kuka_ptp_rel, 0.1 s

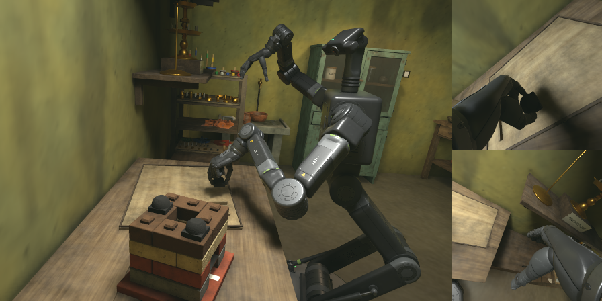R joints 118 41 -63 109 -92 111 -115, 407 -167 1239, 0 0 -100, 100 0 0, 96, tips 15 -12 123, 21 106 124, 4 106 125, -13 107 122, -28 104 102. L joints 38 40 -41 124 21 -103 66, 450 212 866, 0 0 -100, -94 -33 0, 23, tips 16 -20 124, 14 -73 125, 6 -45 63, -10 -43 56, -22 -42 51. Torso joints 271. Base. Camera 226 1206 1324, 19 -93 -31, -97 -23 8

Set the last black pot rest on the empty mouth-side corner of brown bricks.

R: PTP_REL {A1 -0.04, A2 0.00, A3 -0.03, A4 -0.06, A5 -0.04, A6 -0.04, A7 -0.06}
L: PTP_REL {A1 0.03, A2 -0.04, A3 -0.01, A4 -0.08, A5 0.00, A6 0.02, A7 -0.03}
L: GRIP(8.6)
L: SET_thumb({thumb_x -1.0, thumb_y 1.0, thumb_z 0.5})
SET_base({forward -1.7, left 11.3, turn_left 0.10})
